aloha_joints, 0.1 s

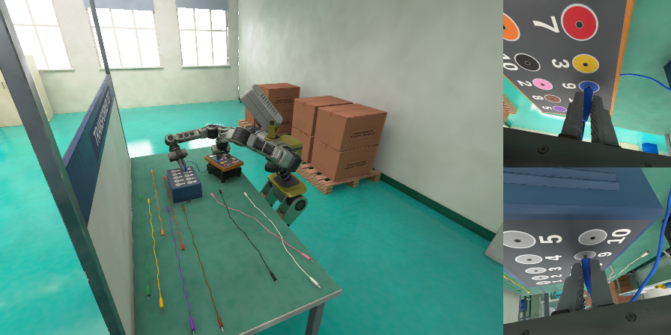R joints 90 39 -93 47 136 -96 -100, 531 -234 126, -24 66 -71, -94 -34 0, 10. L joints 121 -14 -108 91 120 -32 5, 299 -255 156, 0 -57 -82, 100 0 0, 11. Torso joints 336. Base. Camera 734 1214 858, -37 -81 -46, -91 41 2
[2.115, -0.239, -1.888, 1.588, 2.087, -0.559, 0.085, 0.10, 1.563, 0.679, -1.619, 0.825, 2.370, -1.682, -1.748, 0.09, 0.336, 0.000, 0.000, 0.000]

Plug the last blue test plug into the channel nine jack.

[2.089, -0.260, -1.909, 1.572, 2.081, -0.572, 0.081, 0.00, 1.540, 0.671, -1.625, 0.816, 2.341, -1.659, -1.767, 0.00, 0.336, 0.000, 0.000, 0.000]
